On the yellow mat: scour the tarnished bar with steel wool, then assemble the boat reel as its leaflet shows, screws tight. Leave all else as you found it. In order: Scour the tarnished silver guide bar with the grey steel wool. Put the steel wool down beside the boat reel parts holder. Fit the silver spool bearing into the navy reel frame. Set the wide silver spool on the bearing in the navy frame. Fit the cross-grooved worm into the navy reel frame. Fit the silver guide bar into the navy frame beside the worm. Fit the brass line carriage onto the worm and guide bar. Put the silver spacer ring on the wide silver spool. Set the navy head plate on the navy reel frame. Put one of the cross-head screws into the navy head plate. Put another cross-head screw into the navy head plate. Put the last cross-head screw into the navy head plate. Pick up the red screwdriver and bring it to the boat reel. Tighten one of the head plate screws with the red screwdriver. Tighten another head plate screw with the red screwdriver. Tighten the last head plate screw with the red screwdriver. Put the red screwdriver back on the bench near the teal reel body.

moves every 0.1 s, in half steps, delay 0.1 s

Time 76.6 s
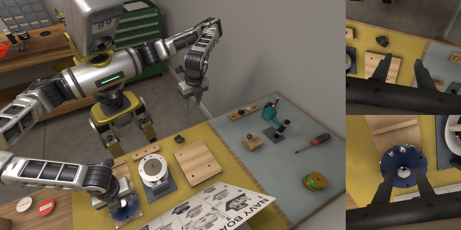C548 R447662287500600500590500543044e379586292 L515630374500600500590500544046e539578441

R500524500
R500524500
R500518500
R500512500
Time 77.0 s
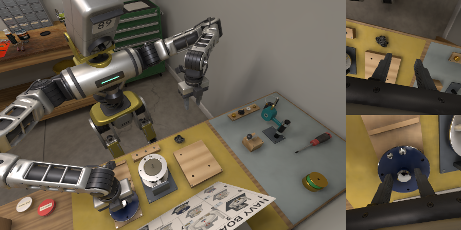C548 R448666287500600500590500543044e379588291 L515630374500600500590500544046e539578441

R500508500
hold
hold
R500498500500500500460
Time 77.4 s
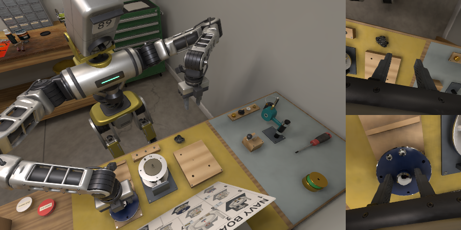C548 R448668287500600500590500543044e380589291 L515630374500600500590500544046e539578441

R500498500500500500460
R500500500500500500468
hold
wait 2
R500486500
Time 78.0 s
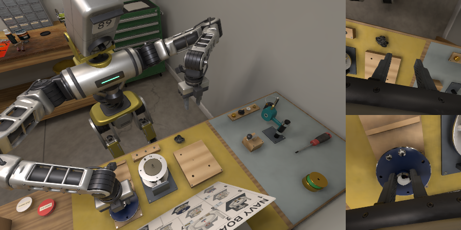C548 R448668287500600500590500543028e380589291 L515630374500600500590500544046e539578441

R500470500
R504440502
R507416507
R513400513
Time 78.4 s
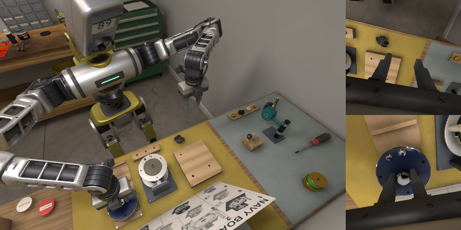C548 R448659287500600500590500543028e379586292 L515630373500600500590500544046e539578441

R522402524e509450513
R538418540
R553438554
R564464567
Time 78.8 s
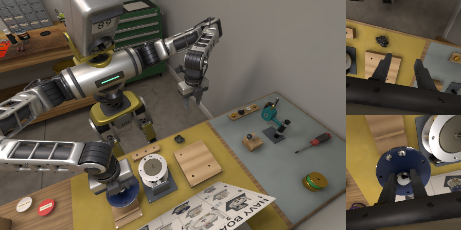C548 R454641294500600500590500543028e381577294 L515630374500600500590500544046e539578441

R569484575
R571502577e576490520
R567514571e572496521
R549520551e557502518
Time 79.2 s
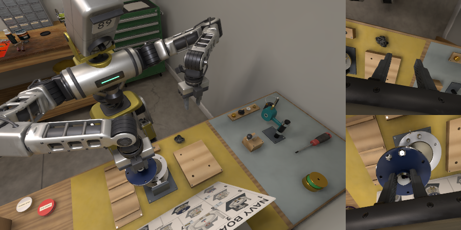C548 R469638309500600500590500543028e396573298 L515630374500600500590500544046e539578441

R529522531
R513512513
hold
R500500500
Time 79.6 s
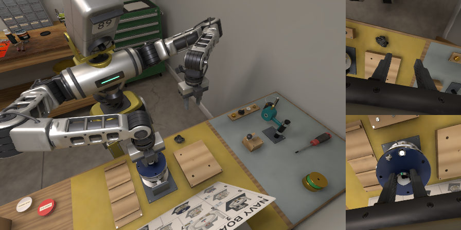C548 R474642315500600500590500543028e405574300 L515630374500600500590500544046e539578441

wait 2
R500502500
R500506500
R502512500
R502518500
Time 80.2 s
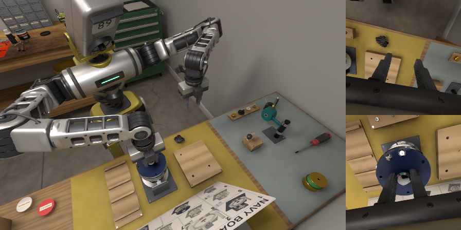C548 R474643315500600500590500543028e405574300 L515630374500600500590500544046e539578441

R500520500
R498520500
R500516500
R500512500
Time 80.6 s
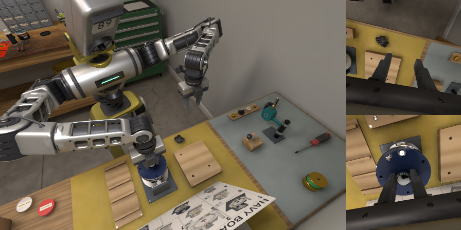C548 R474647315500600500590500543028e405576300 L515630374500600500590500544046e539578441

R500506500
hold
hold
R500502500500500500512
hold
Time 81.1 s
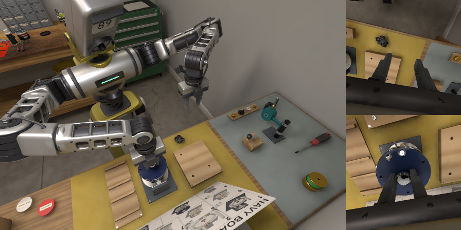C548 R474648315500600500590500543028e406577299 L515630374500600500590500544046e539578441

hold
hold
R500494500
R500484500
R499472510500500500497
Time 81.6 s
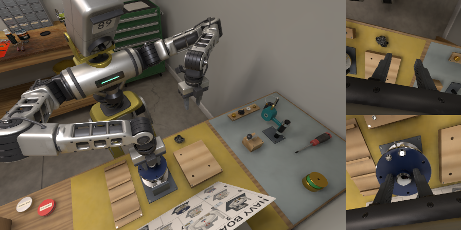C548 R474648315500600500590500543040e406577299 L515630374500600500590500544046e539578441

R497462528
R493464552500500500497
R490478575
R489498589500500500495e520478518
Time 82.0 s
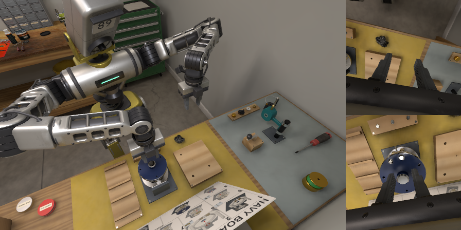C548 R474641321500600500590500543034e405573301 L515630374500600500590500544046e539578441

R491518592e530484521
R492540582500500500496
R491562565
R493578546502500500496
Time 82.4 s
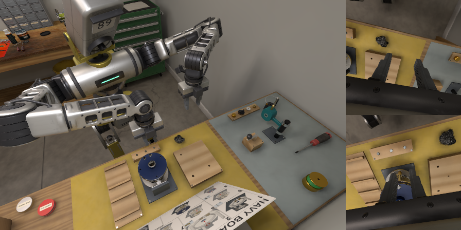C548 R472644339500600499590500543025e411570305 L515630374500600500590500544046e539578441

R497586528
R499578514
R499558506
R500534502
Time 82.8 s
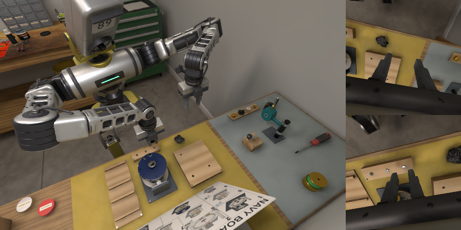C548 R471661346500600500590500543021e418578306 L515630374500600500590500544046e539578441

R500514500
hold
hold
R500502498
R500506498
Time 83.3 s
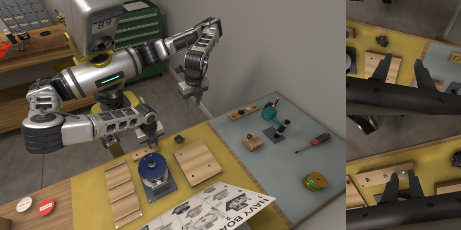C548 R471666347500600500590500543021e419581306 L515630374500600500590500544046e539578441

R500514500
R500518500
R500516500e508504505
R500510500
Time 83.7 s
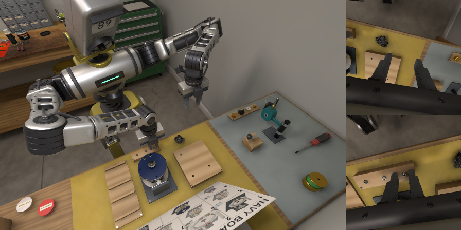C548 R471668346500600500590500543021e420582306 L515630374500600500590500544046e539578441

R500504500
R500502500
R500500500500500500479
hold
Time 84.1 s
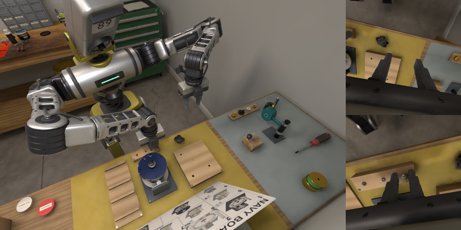C548 R471670346500600500590500543021e420582306 L515630374500600500590500544046e539578441

hold
hold
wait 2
R500488500
R500472500
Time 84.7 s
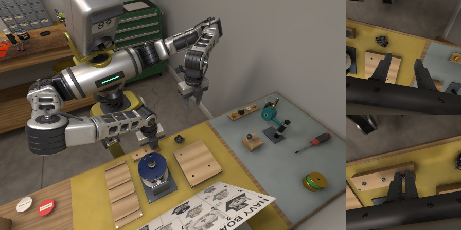C548 R471670346500600500590500543008e420582306 L515630374500600500590500544046e539578441

R500446498
R502422496
R505406488
R510402477
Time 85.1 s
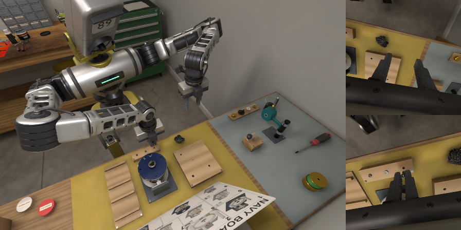C548 R471659346501600500590499543008e417577306 L515630374500600500590500544046e539578441

R521414456
R530434439e484480500
R538468423
R538498419
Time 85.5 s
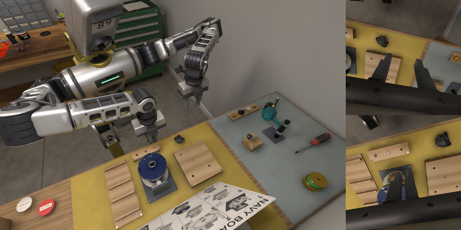C548 R475641337500600500590499543008e412570305 L515630374500600500590500544046e539578441

R528518437
R518522462
R510514485
hold
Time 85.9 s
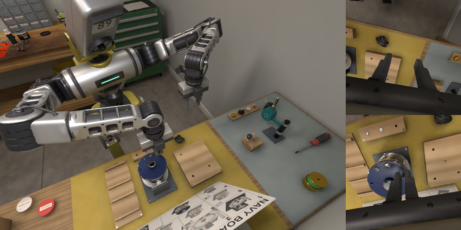C548 R481642324500600501590500543008e413574304 L515630373500600500590500544046e539578441

R500502500
hold
hold
hold
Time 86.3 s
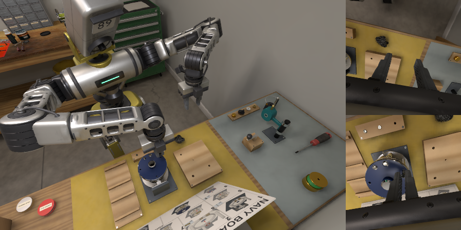C548 R482643324500600500590500543008e413575304 L515630374500600500590500544046e539578441

R500502500
R502504500498500502500
R502510500
R502514500498500502500
R500516500
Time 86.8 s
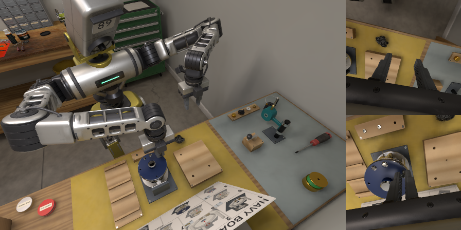C548 R482645324499600499590501543008e414575304 L515630374500600500590500544046e539578441

R500516500
R500512500
R500508500
hold
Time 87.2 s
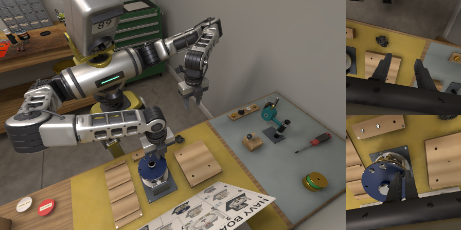C548 R482647324499600499590501543008e415577304 L515630374500600500590500544046e539578441

R500502500
hold
hold
R500502500500500500510
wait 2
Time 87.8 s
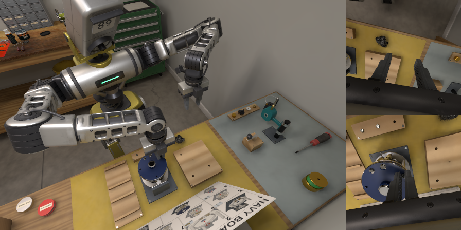C548 R482648324499600499590502543018e415577304 L515630374500600500590500544046e539578441

hold
R498494502
R496484504
R482472514
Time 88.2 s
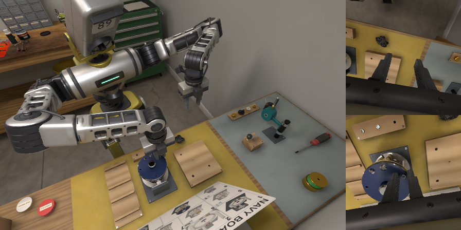C548 R481647324499600499590502543018e415577304 L515630374500600500590500544046e539578441

R463466532
R445476549e466466497
R434496558502500500500e466472495
R434524558502500500500
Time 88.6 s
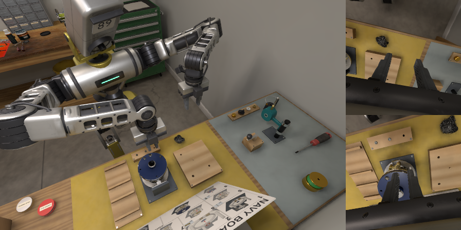C548 R473642332499600498590501543018e410571304 L515630374500600500590500544046e539578441

R445554549
R460578534502500500503
R476590522
R487582511
